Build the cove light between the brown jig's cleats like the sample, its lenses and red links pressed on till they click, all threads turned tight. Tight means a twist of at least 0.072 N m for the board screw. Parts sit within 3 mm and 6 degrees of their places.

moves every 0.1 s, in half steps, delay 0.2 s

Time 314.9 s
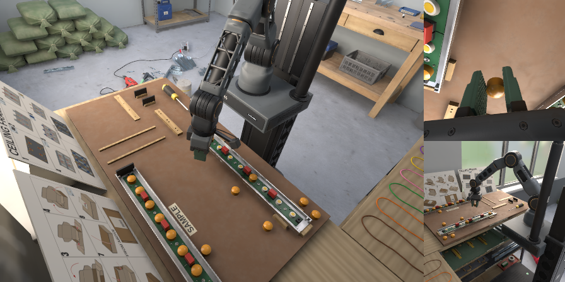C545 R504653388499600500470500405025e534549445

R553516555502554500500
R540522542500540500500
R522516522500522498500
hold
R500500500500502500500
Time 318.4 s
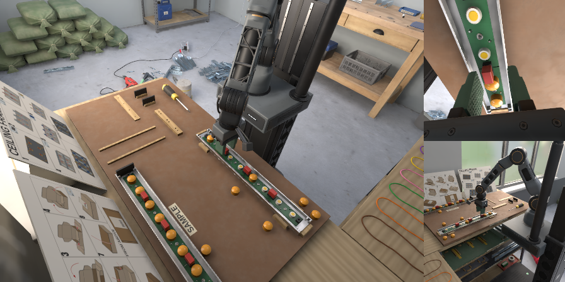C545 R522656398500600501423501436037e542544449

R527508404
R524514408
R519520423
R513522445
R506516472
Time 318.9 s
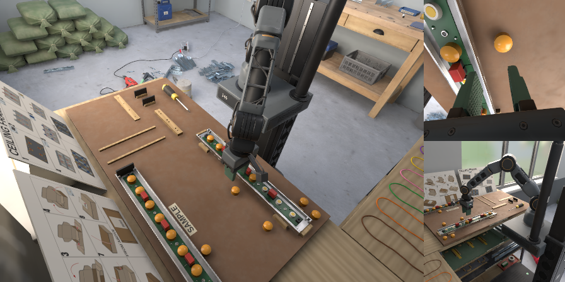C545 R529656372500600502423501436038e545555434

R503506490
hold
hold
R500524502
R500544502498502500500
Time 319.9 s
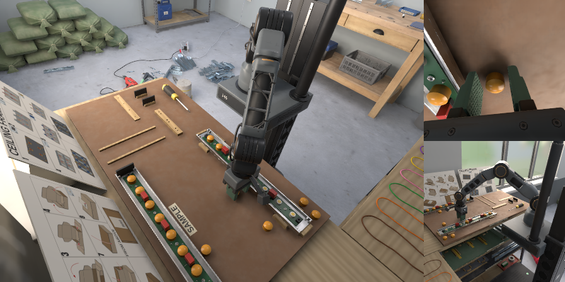C545 R531667362500600501423501437038e544565427

R500498502500500500462
hold
R500500500
hold
hold
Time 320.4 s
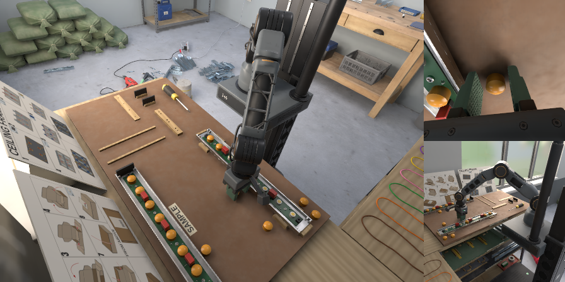C545 R531667362500600500423500437036e545565427

hold
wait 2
R500492500
R500482504
R498470520
R496464542
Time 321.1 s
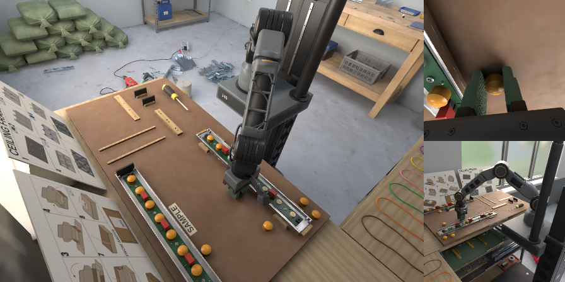C545 R531667362500600501423501437025e545565427

R494460566
R493462584
R490472595
R491484598
R493498582
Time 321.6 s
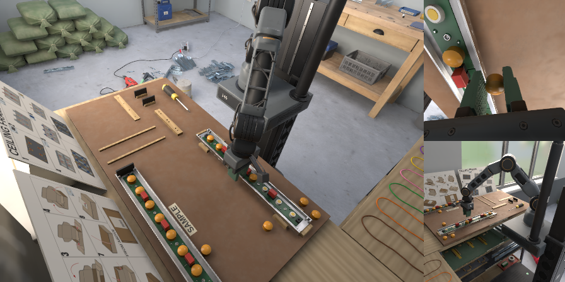C545 R530659373500600500423500437025e545552438

R495506562
R497508534
hold
hold
hold
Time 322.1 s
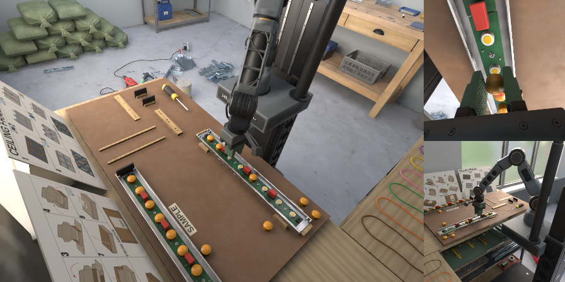C545 R529656394500600500422500437025e545544448

R500520500500498500500
R498538500
R498534498
R500520500
R500516500
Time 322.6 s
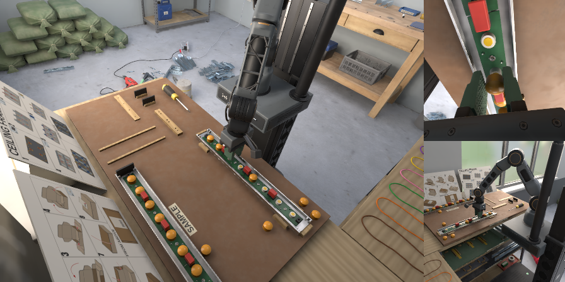C545 R529660394500600501423501436025e544546446

R500518500
R500520500
R500526500
R500528500
hold
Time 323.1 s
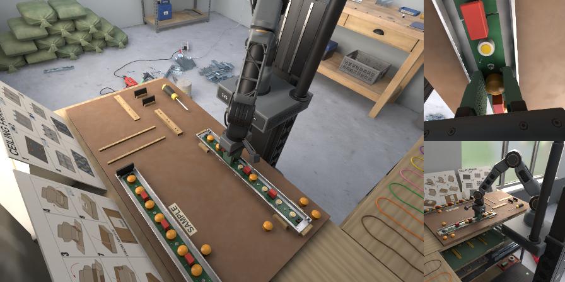C545 R529664394500600500423500436025e543548443

hold
hold
R500512500
R500502502500500500510
R500500502500500500506
hold
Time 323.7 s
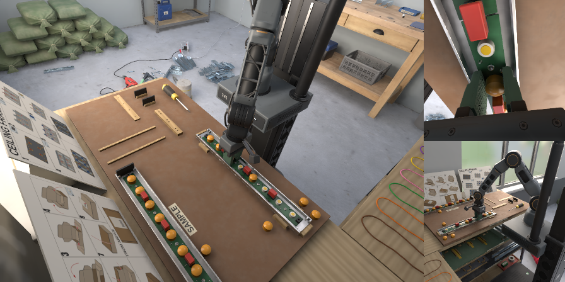C545 R529665394500600501423500436025e543548443

R500500500
hold
hold
R500498500
R500490500
R500482500
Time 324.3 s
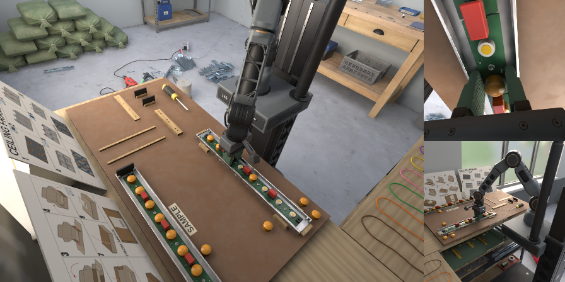C545 R529665394500600501423500436031e543548443

R500478500
R498476496502498500507
R492472477506486505500
R486470453509472509500
R477472422515454517500
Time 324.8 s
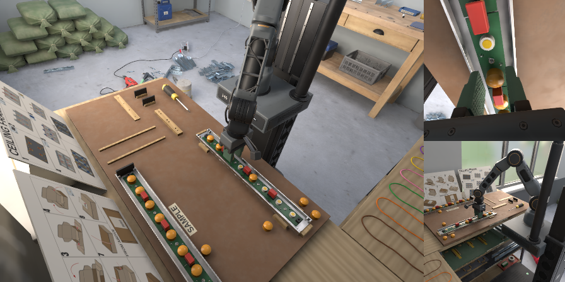C545 R529660394500600501423500436031e544546446

R467476397516438524500
R464484384516432527500
R464488382511432529500
R464492382507432531500
R464494380503432532500
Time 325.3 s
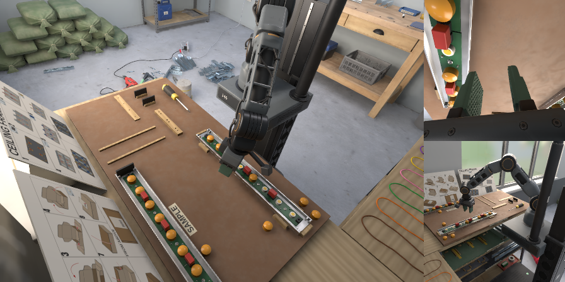C545 R522653375484598509455501411038e546555434

R463498376497432534500
R465502374493430534500
R467508375489430531500
R469512377487432529500
R473520397486444523500
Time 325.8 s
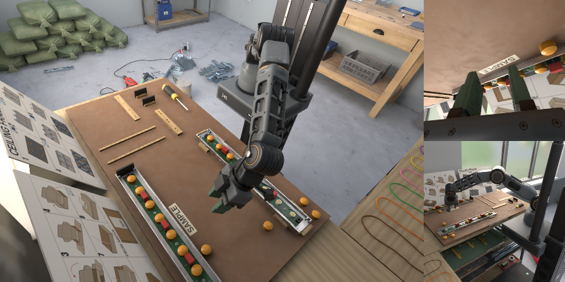C545 R511652338452587490524501403038e547575420

R481524424486458517500
R490516459491476509500
R497506486
hold
hold
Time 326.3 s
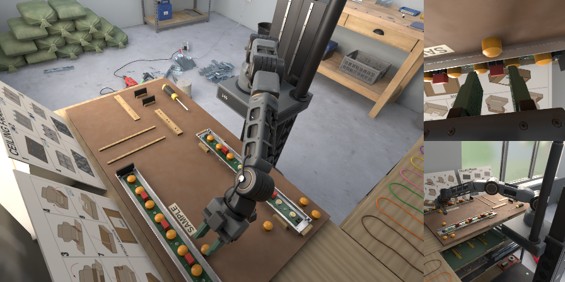C545 R505656315448575460562502422038e545593415

R500526500
R500546500
R500542500
R500522500
R502510500
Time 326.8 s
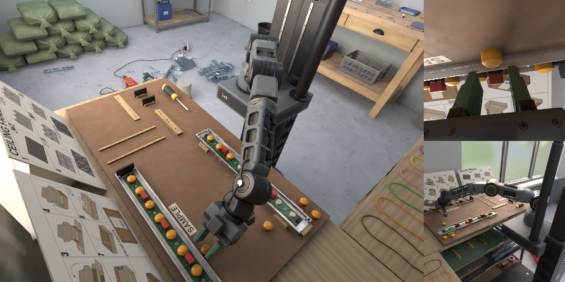C545 R505660315448575459563501423038e545596414

hold
R500500500
R498498502500500500462
hold
R500500500
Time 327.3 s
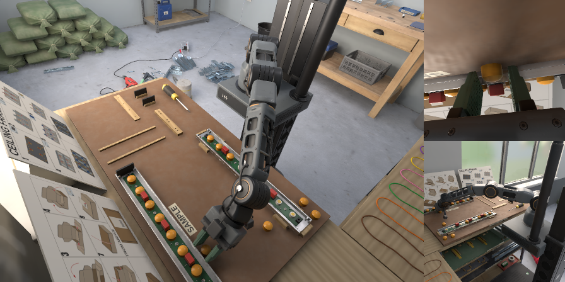C545 R505665314448575458563501423038e545599414

hold
hold
hold
hold
hold
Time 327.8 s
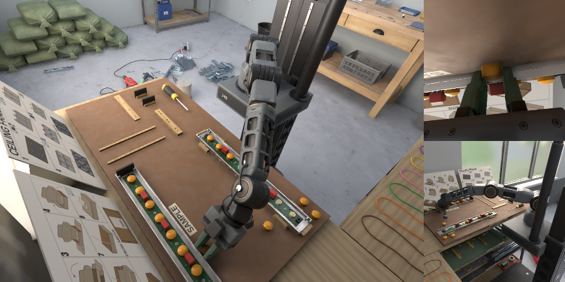C545 R505665314448575459563501423025e545598414

R500490500
R502480504500502500500
R508470523500514500500
R516466548500528500500
R526462575500546500500
R534466597500562500500
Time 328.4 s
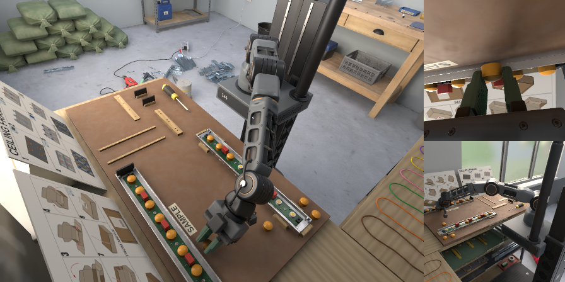C545 R506661316446575461560501420025e545594414

R538472610500568500500
R540478612502570500500
R540484614502572500500
R544488614502572500500
R544490614502570500500
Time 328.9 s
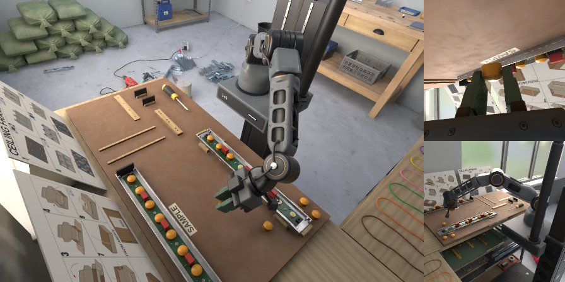C545 R516652345433574498504500400025e553575420

R546494613502570498500
R546502613502572498500
R547506609502570498500
R540514590502558500500
R530520565502542500500
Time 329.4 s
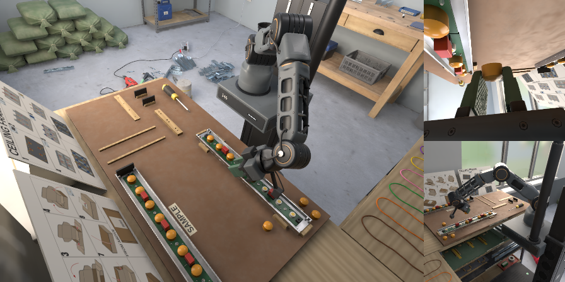C545 R529650375445574539442500419025e557566425

R517516536500524498500
hold
hold
hold
R498522500
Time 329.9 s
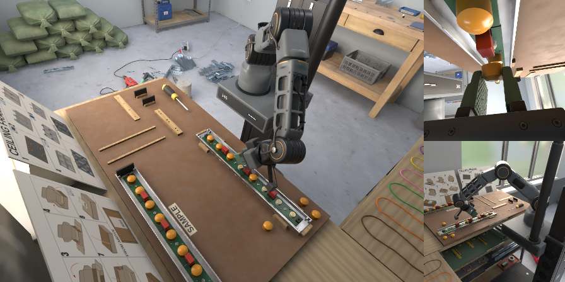C545 R534653387457574552423501436025e557563427

R498540500
R498536500
R500522500500500500500
R500516500
R500516500
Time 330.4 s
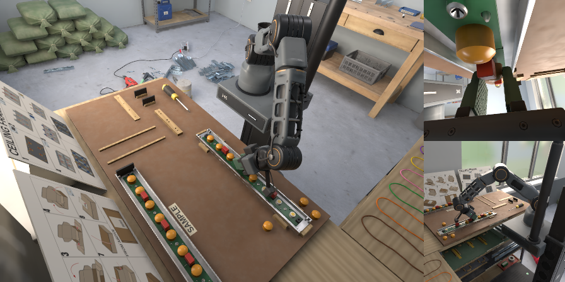C545 R534660387458574552423501436025e556566424

R498516502
R498522504
R498524504
hold
hold
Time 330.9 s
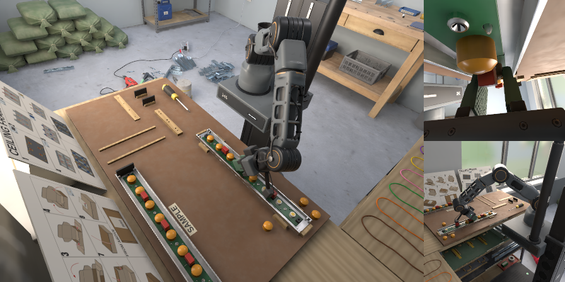C545 R534661387457574552423500436025e556568423

R498512502
R500502500500500498510
R500500500500500498507
hold
hold
